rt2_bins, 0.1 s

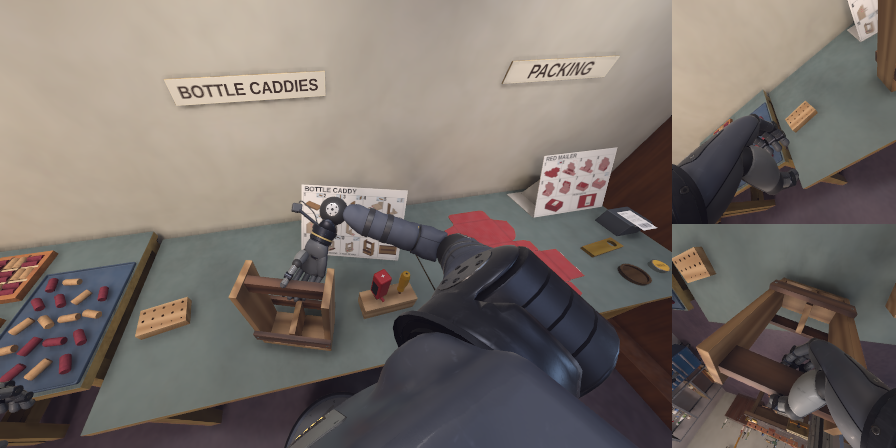R 384 -125 313, -33 94 -1, 4 0 -100, 39, tips 15 20 124, 21 74 126, 4 74 125, -13 73 121, -27 74 109. L 470 359 313, 0 0 -100, -88 48 0, 38, tips 15 -20 125, 21 -74 125, 4 -73 125, -13 -74 121, -28 -76 109. Base. Head -40 47. Camera 111 -51 814, 52 -44 -73, -64 -76 0

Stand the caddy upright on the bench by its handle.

0 129 128 130 129 129 128 192 129 129 127 128 128 128 128 128 128 128 128 128 128 128 128 128 128 128 128 128 128 155 128 128 128 128 128 128 128 128 128 128 128 128 128 128 128 128 128 128 128 128
